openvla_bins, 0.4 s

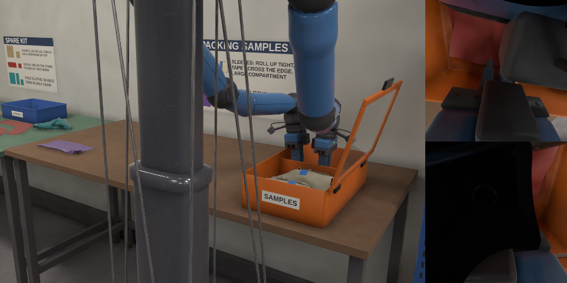R 385 103 1483, -1 96 27, 56 -22 80, 17. L 308 84 1540, 12 97 20, -55 24 -80, 16. Base. Camera 560, 0 -96 -27

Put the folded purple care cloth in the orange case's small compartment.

134 80 124 138 130 122 86 134 79 123 138 130 122 84 128 128 128
